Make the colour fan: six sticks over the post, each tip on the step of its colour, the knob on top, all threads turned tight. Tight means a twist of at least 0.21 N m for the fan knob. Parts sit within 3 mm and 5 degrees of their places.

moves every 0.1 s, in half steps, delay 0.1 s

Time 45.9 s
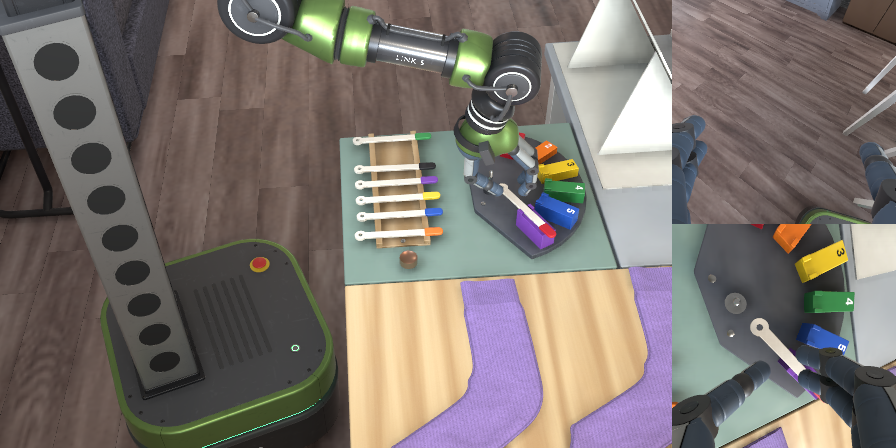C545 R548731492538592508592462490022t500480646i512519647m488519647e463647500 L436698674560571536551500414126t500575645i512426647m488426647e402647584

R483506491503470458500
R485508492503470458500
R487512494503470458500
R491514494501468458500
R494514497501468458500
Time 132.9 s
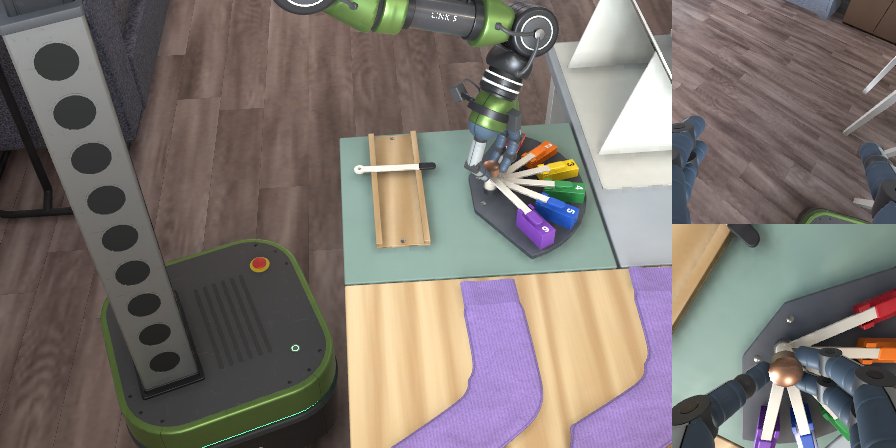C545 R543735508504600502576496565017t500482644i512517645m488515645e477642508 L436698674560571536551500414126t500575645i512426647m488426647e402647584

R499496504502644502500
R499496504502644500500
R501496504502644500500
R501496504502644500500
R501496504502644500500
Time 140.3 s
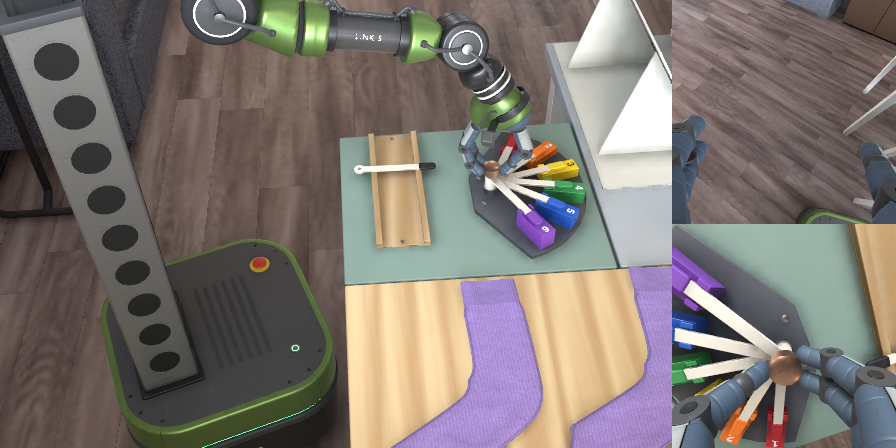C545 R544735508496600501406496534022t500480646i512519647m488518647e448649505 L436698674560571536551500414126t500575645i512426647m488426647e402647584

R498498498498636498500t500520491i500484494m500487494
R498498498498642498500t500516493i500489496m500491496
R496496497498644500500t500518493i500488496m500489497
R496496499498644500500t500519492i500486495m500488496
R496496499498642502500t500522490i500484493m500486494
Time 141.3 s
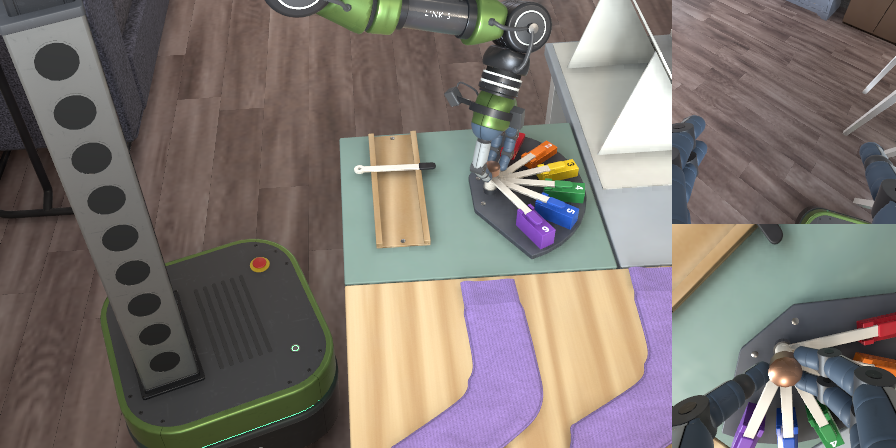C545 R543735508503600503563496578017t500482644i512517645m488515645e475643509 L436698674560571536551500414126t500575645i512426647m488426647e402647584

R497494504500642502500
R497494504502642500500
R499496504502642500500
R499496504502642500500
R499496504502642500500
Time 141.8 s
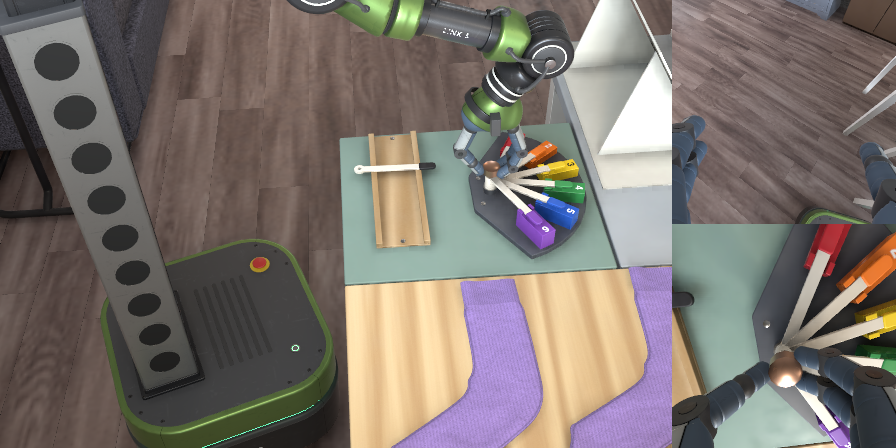C545 R543735508504600499600496491017t500482644i512517645m488515645e481640505 L436698674560571536551500414126t500575645i512426647m488426647e402647584

R500496502502642500500
R502496502502644500500
R502496502502644500500
R502496502500644500500
R502494502500642500500
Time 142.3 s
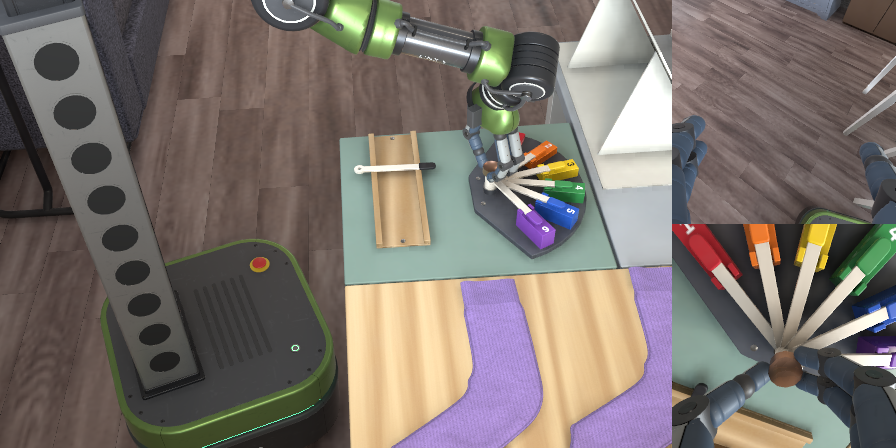C545 R543735508502600497547496412017t500482644i512517645m488515645e472644501 L436698674560571536551500414126t500575645i512426647m488426647e402647584

R502494500500642498500
R502496500502642498500
R502496498500642498500
R500496498500642498500
R500496498501636496500
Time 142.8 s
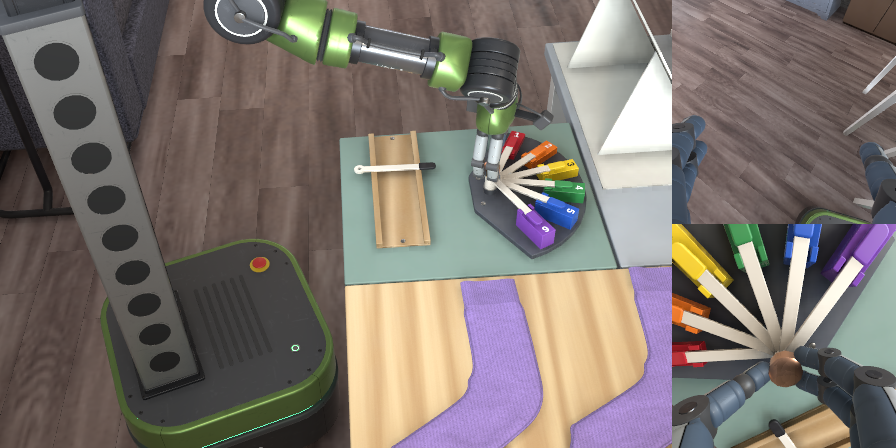C545 R543735509497600496453495412017t500482644i512517645m488515645e456648502 L436698674560571536551500414126t500575645i512426647m488426647e402647584

R500496498501626496500
R500496498501612496500
R500494498501578496500
hold
hold
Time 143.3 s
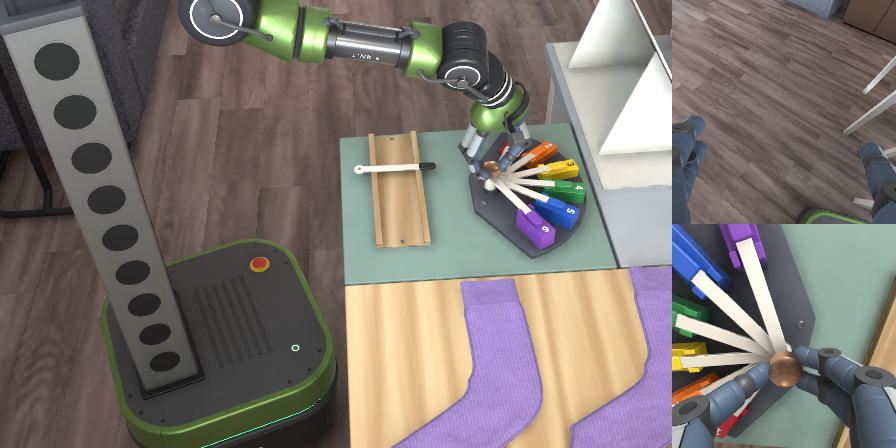C545 R544735509496600500403496476017t500482644i512517645m488515645e447649504 L436698674560571536551500414126t500575645i512426647m488426647e402647584

hold
hold
hold
R498494500498498500500t500513495i500489496m500491497
R498494500498496500500t500499500i500499500m500499500
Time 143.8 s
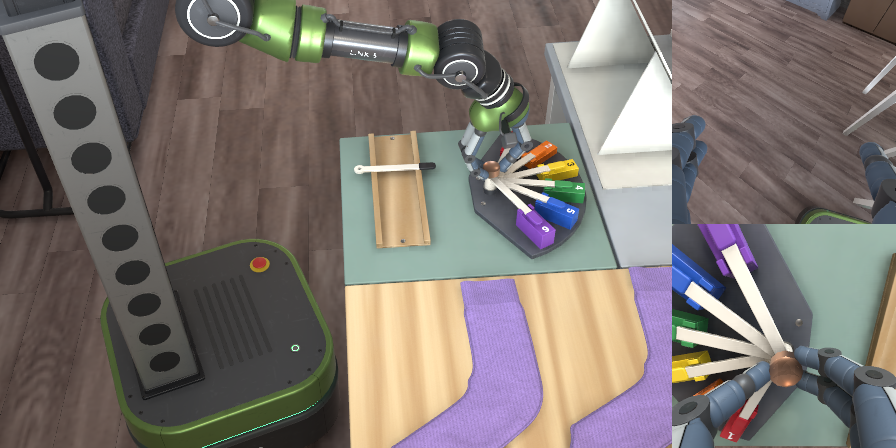C545 R544735509497600500401497483017t500482644i512517645m488516645e447650504 L436698674560571536551500414126t500575645i512426647m488426647e402647584

R498494500500490500500t500498500i500501500m500501500
R498494498500480500500t500497500i500502500m500502500
R498496498500454502500t500497500i500503500m500503500
R498498500500424502500t500495500i500505500m500506500
R498500500500396500500t500495501i500505500m500508500
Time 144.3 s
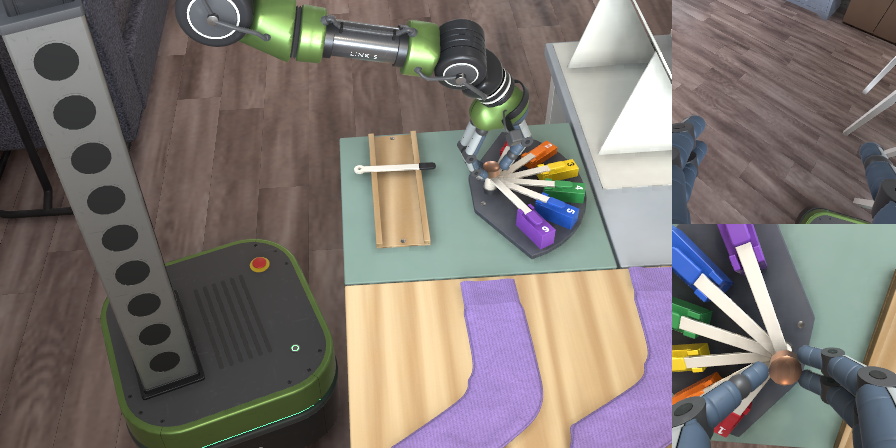C545 R543734508496600499405496468025t500478644i512520646m488519646e447649504 L436698674560571536551500414126t500575645i512426647m488426647e402647584

R498500502502376498500i500504500m500506500
R498500502502364498500
R500496502502358498500i500502501
R500496502502356498500
R498496502502356500500i500501500
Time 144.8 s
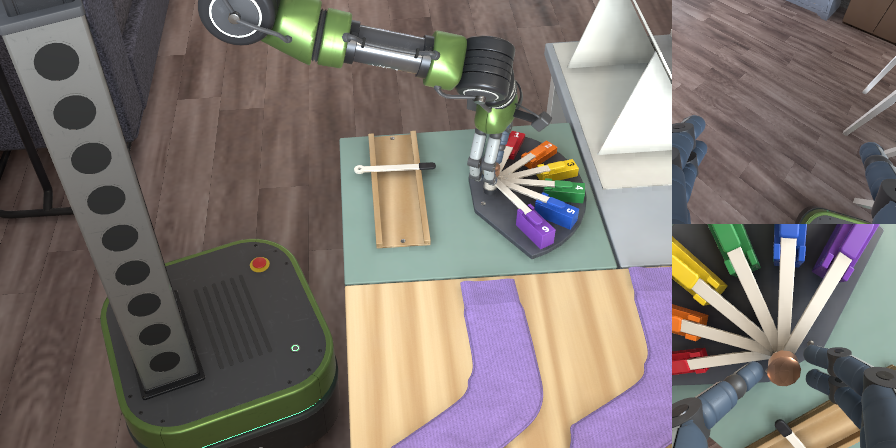C545 R543735508498600496463496407035t500474645i512525647m488526646e456648502 L436698674560571536551500414126t500575645i512426647m488426647e402647584

R498498500502356500500m500500501
R496498499502356500500
R496498499502356502500
R496496499500358502500
R498496500500358502500
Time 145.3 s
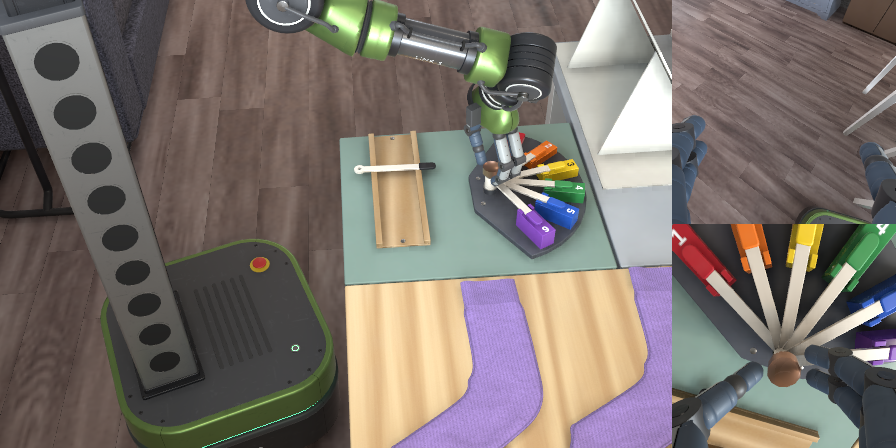C545 R543735508503600497558496419035t500473645i512526646m488526647e471644501 L436698674560571536551500414126t500575645i512426647m488426647e402647584

R498496500500358502500
R498498502500356502500
R496498499500356502500
R496498499500356502500
R496496499500358502500
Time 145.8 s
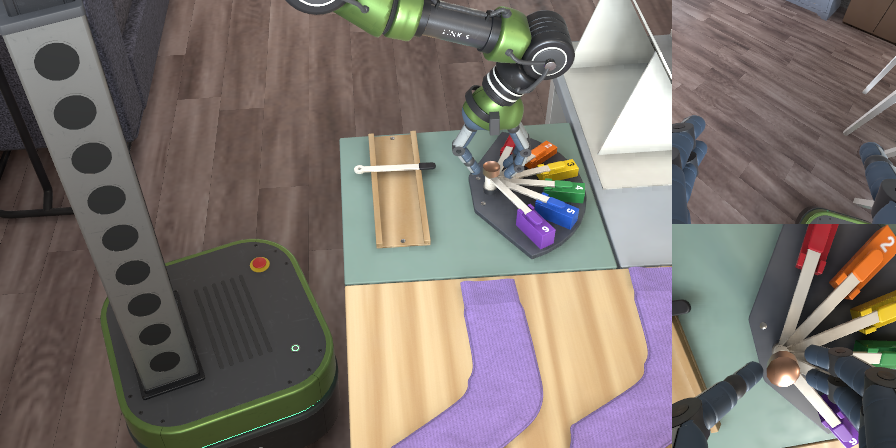C545 R543735508505600500600495504035t500473645i512526646m488526647e481640505 L436698674560571536551500414126t500575645i512426647m488426647e402647584

R498496500500358502500
R498498500498356502500
R498498498498356500500
R498498498498356500500
R498498498498356500500
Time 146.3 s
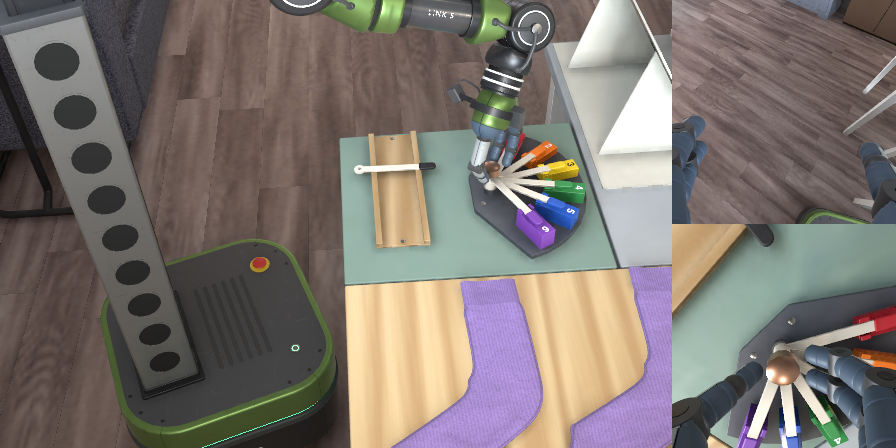C545 R544735508502600504551496586035t500473645i512526646m488526647e475643509 L436698674560571536551500414126t500575645i512426647m488426647e402647584

R498498500498356500500
R498498500498356500500
R498498500498358500500
R498498500498358498500
R498498498500358498500
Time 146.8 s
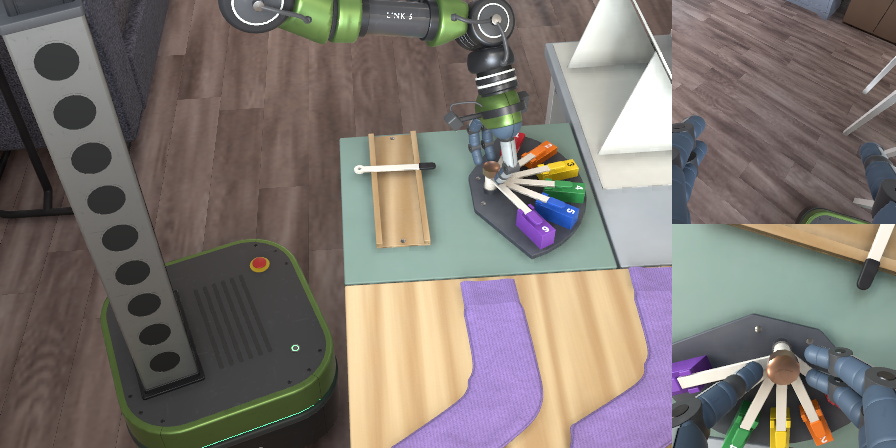C545 R544735508497600504456495589035t500473645i512526646m488526647e459648508 L436698674560571536551500414126t500575645i512426647m488426647e402647584

R498498498500364498500
R498498498500374498500
R500498498501386496500
R502496498501416496500
hold
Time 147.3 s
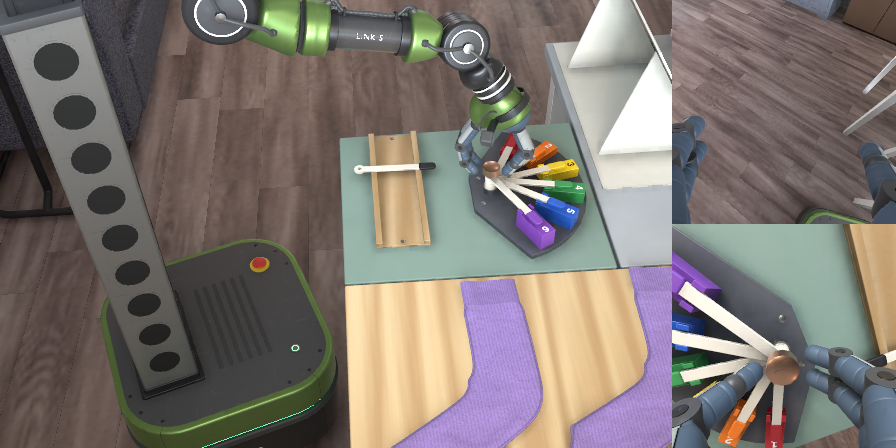C545 R543735509495600501403495522035t500473645i512526646m488526647e448649505 L436698674560571536551500414126t500575645i512426647m488426647e402647584

hold
R500498498500494498500
hold
hold
R498500500
Rt500506500i500494500m500493499
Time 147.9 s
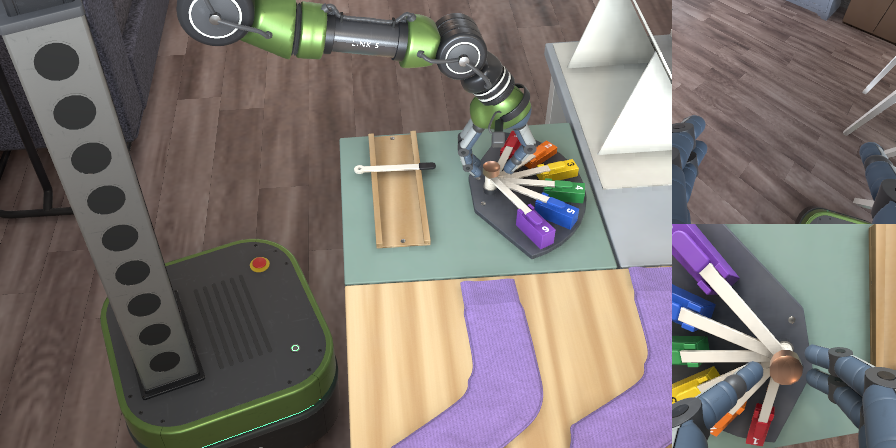C545 R544734508496600501400496508035t500473645i512526646m488526647e447649504 L436698674560571536551500414126t500575645i512426647m488426647e402647584

R498500500500504500500t500507500m500494499
R498498500500510500500t500509498i500493499m500492498
R498498500500518500500t500503500i500496500m500496500
R496498499500536500500t500499501i500496501m500496501
R496498499500564500500i500501501
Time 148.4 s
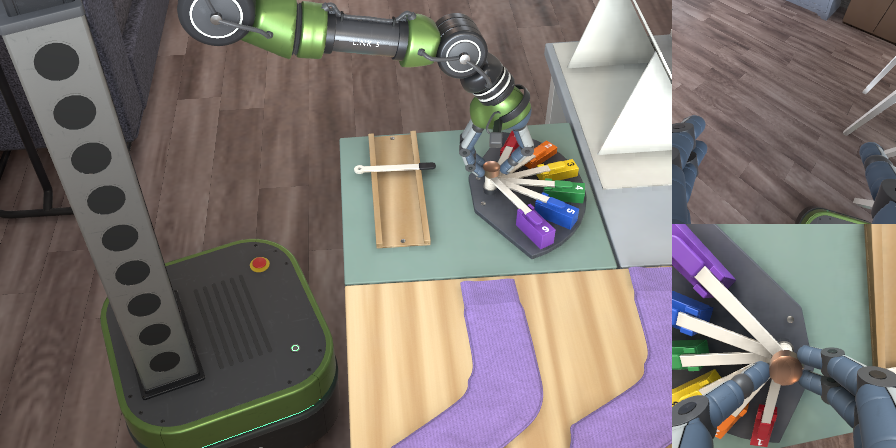C545 R544735508496600501401496514022t500480645i512520646m488519646e447649504 L436698674560571536551500414126t500575645i512426647m488426647e402647584

R496498499500592500500t500507498i500496499m500496499
R498500498498614500500t500518493i500488495m500489495
R499500496498630500500t500520492i500487495m500488495
R499498496498638500500t500519492
R496496497498642500500t500521491i500486495m500488495
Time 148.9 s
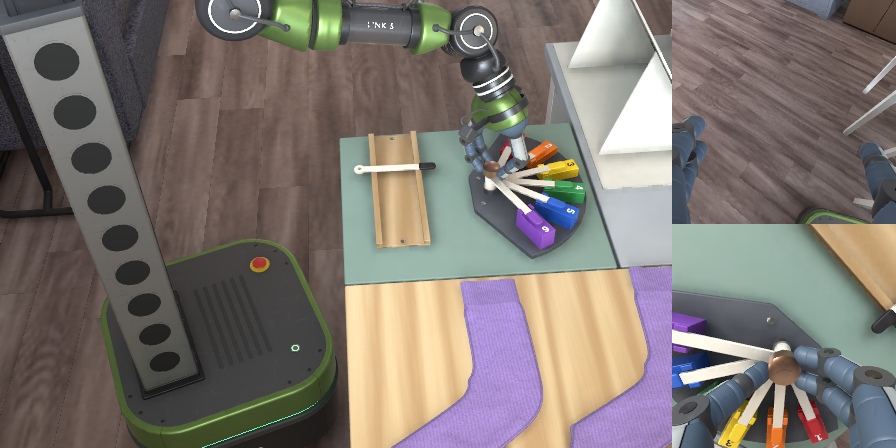C545 R544735508497600504432495573018t500480645i512517646m488515645e452649506 L436698674560571536551500414126t500575645i512426647m488426647e402647584

R496496497498644500500t500521490i500485494m500487494
R496496499498644500500t500523490i500484494m500486494
R496496499498642500500t500525488i500482492m500484493
R496496501498642502500t500526487i500481491m500482492
R496496501500642502500
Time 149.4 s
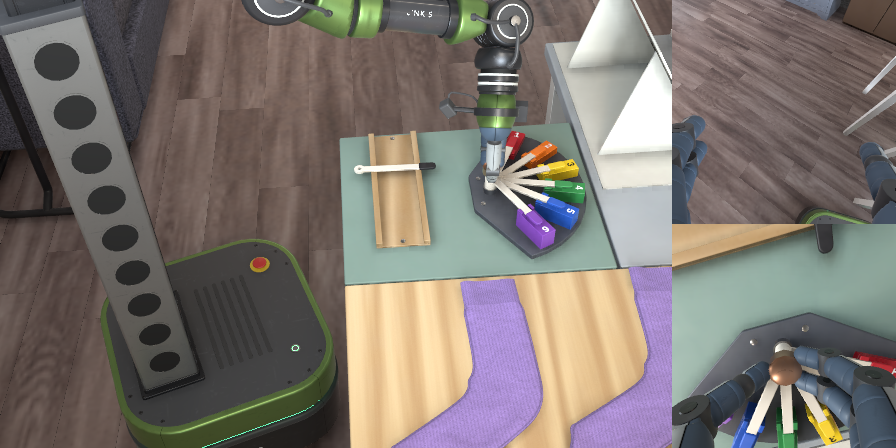C545 R543735508502600504524495597018t500481644i512517646m488515645e466646509 L436698674560571536551500414126t500575645i512426647m488426647e402647584

R496496501500642502500
R495496503500642502500
R495496503500642502500
R497496504502642502500
R497496504502642500500
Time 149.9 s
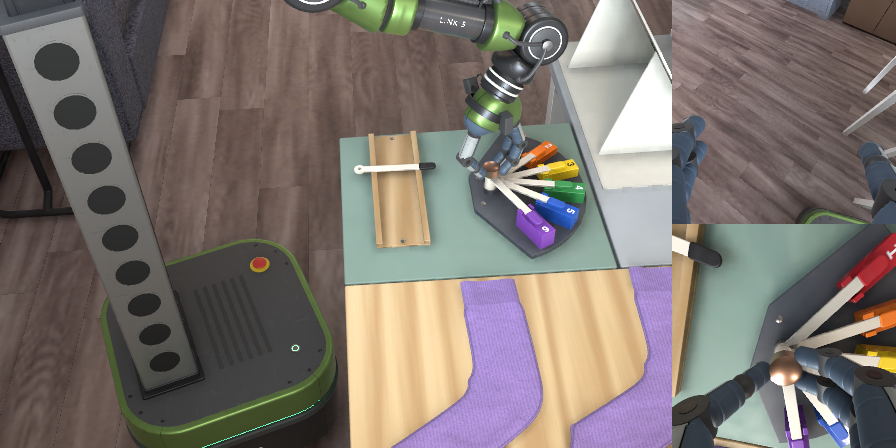C545 R543735508504600501594496534017t500482644i512517645m488515645e479641508 L436698674560571536551500414126t500575645i512426647m488426647e402647584

R499496504502642500500
R499496504502642500500
R499496504502644500500
R502496502502644500500
R502498502502644500500
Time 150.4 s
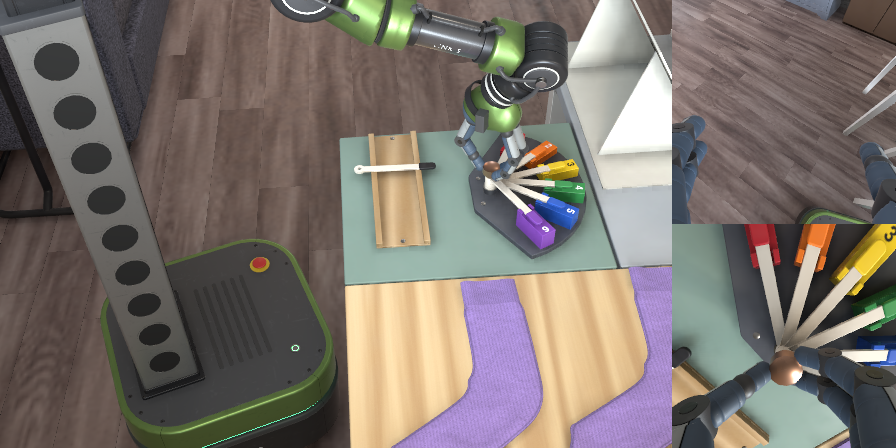C545 R543735508503600497580496440017t500482644i512517645m488516645e478641503 L436698674560571536551500414126t500575645i512426647m488426647e402647584

R502498502500642500500
R502498500500642498500
R502496500500642498500
R502496500500642498500
R502498498500642498500
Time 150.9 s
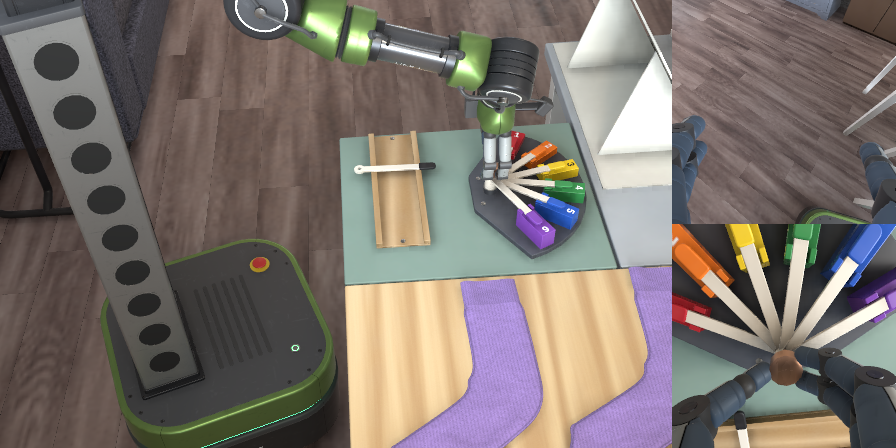C545 R543735509499600496494495400017t500482644i512517645m488516645e464646501 L436698674560571536551500414126t500575645i512426647m488426647e402647584

R502498498500642498500t500524489i500480492
R500498498501642496500
R500498498501634496500
R499498496501624496500
R498498498501602496500
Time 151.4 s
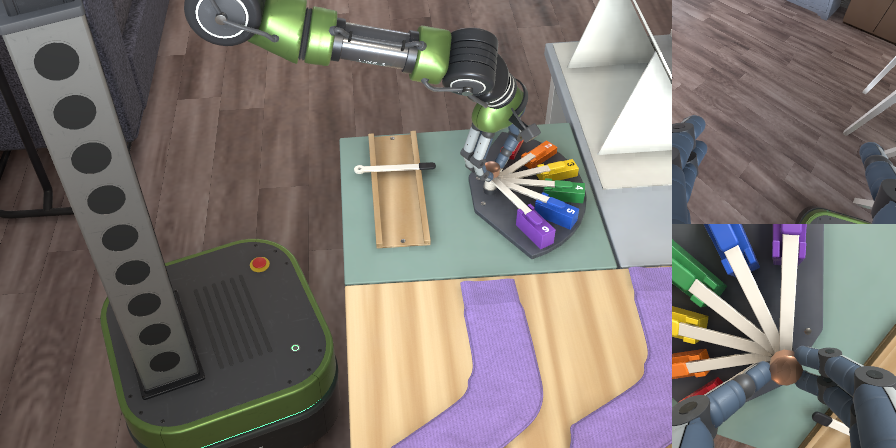C545 R544735509496600498415495448017t500482644i512517646m488516645e450649503 L436698674560571536552500414126t500575645i512426647m488426647e402647584

R498498498500566498500
hold
R498498498498512500500
hold
hold
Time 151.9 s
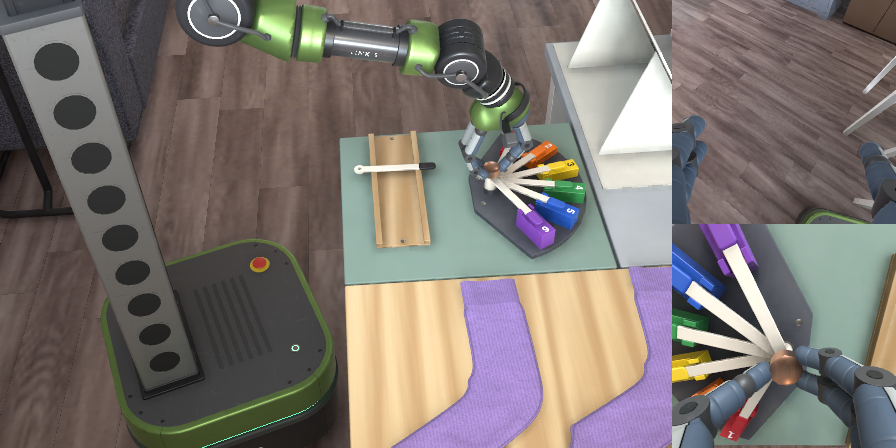C545 R544735509496600500401496483017t500482644i512517646m488516645e447649504 L436698674560571536551500414126t500575645i512426647m488426647e402647584

hold
R498496498500498500500t500521491i500482493m500484494
R498496498500496500500t500509497i500492498m500493498
R498496498500490500500t500499500i500501500m500501500
R498496498500480500500t500498500i500502500m500502500
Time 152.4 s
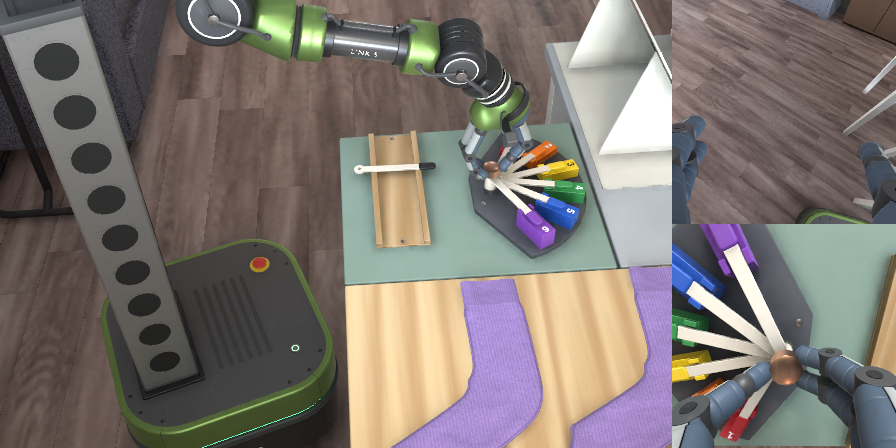C545 R544735509496600500402496482019t500482644i512518646m488517646e447649504 L436698674560571536551500414126t500575645i512426647m488426647e402647584

R496496499500454500500t500497500i500503500m500503500
R496498499500424500500t500497500i500503500m500503500
R496498499500396500500t500495500i500505500m500506500
R498500502500376500500t500494501m500506500
R500498502502362498500t500494501i500504500
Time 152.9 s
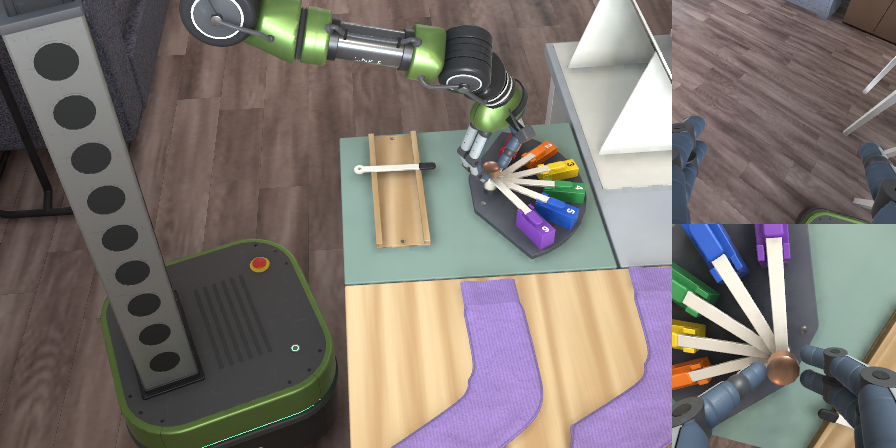C545 R543735508496600497418495443029t500476644i512523646m488522646e449649504 L436698674560571536551500414126t500575645i512426647m488426647e402647584

R502498502502356498500t500498501
R500498502502352498500
R500498502502352500500
R498496500502352500500
R498496500502352502500
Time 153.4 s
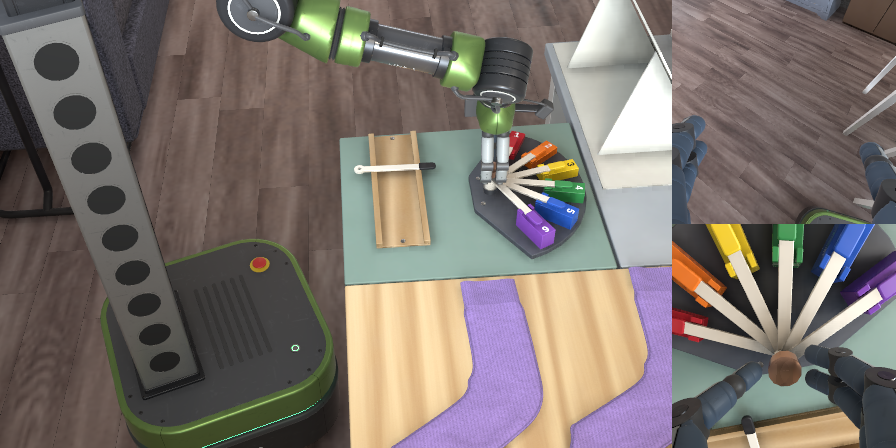C545 R543735508501600495504495400036t500473645i512526646m488525646e462647502 L436698674560571536551500414126t500575645i512426647m488426647e402647584

R496496499502352502500
R496496499502352502500
R496498501502352502500
R496498499500354502500
R498498500500354502500
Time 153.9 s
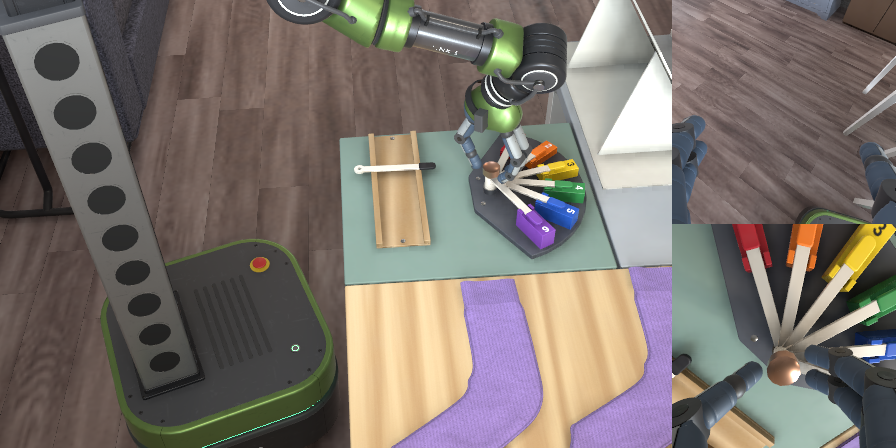C545 R543735508504600498587495452036t500473645i512526646m488525646e477642502 L436698674560571536551500414126t500575645i512426647m488426647e402647584

R498496500500354502500
R498496500500352502500
R496496499498352502500
R496498499498352502500
R496498499498352500500
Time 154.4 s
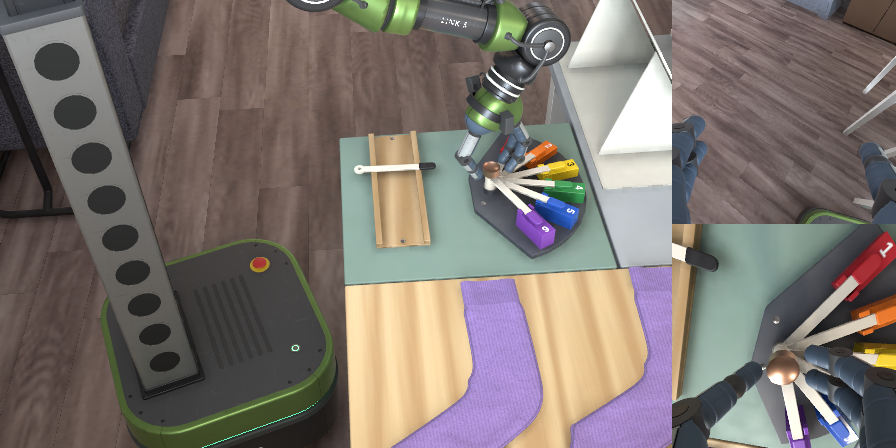C545 R543735508504600502587495549036t500473645i512526646m488525646e480641507 L436698674560571536551500414126t500575645i512426647m488426647e402647584

R498498500498352500500
R498498498498352500500
R498498498498352500500
R498498498498352500500
R498498500498352500500
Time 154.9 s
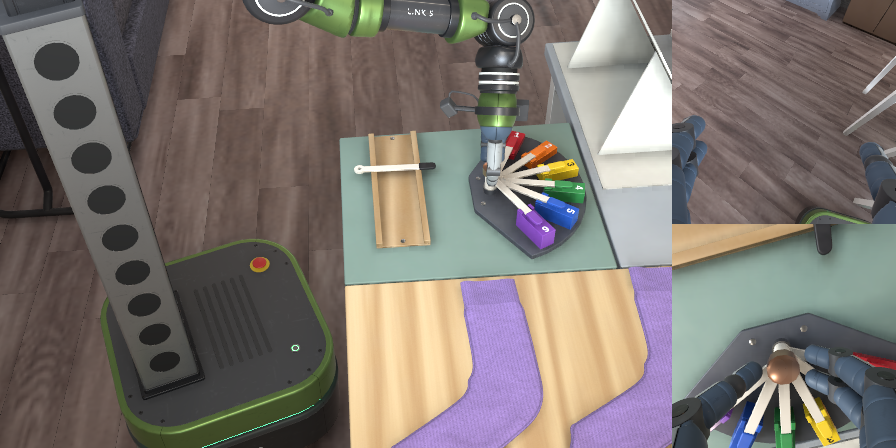C545 R544735508500600505503495600036t500473645i512526646m488525646e467646509 L436698674560571536551500414126t500575645i512426647m488426647e402647584

R498498500498352500500
R498498498498374498500
R498498498499416496500
R500498498
hold
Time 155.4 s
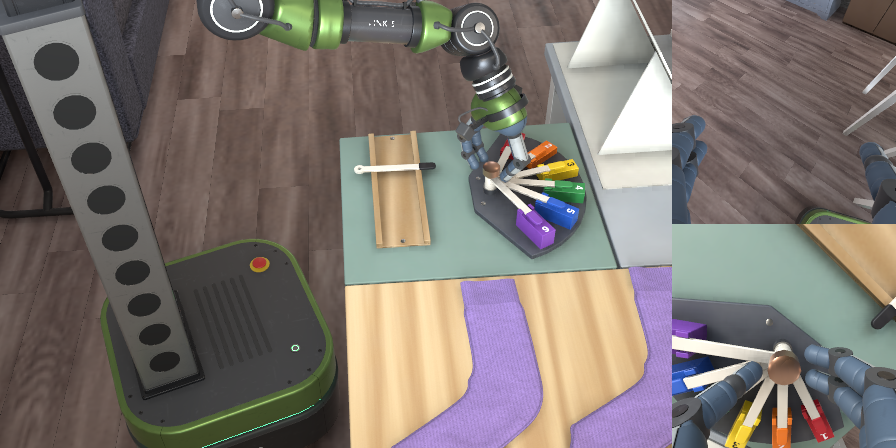C545 R543735508497600502427496568036t500473645i512526646m488525646e453649506 L436698674560571536551500414126t500575645i512426647m488426647e402647584

hold
R498498498500500500500
hold
R496498499t500503500i500497500m500498500
R496500499500504500500t500512500i500489500m500489500
R496500499500506500500t500506498i500496499m500496499
